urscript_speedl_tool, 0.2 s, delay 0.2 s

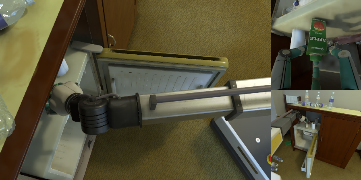R -230 792 290, -62 63 48, -78 -38 -50, 33, tips 0 -32 146, 23 19 146, -9 6 140. Camera 1522, 2 94 34, 100 -2 0

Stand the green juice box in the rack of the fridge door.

speedl(in_tool([0.019, -0.162, -0.106, 0.25, -0.04, 0.22]), a=5)
rq_move(223)
set_thumb([0.000, 0.000, 0.000])
set_index([0.000, 0.000, 0.000])
set_middle([0.000, 0.000, 0.000])
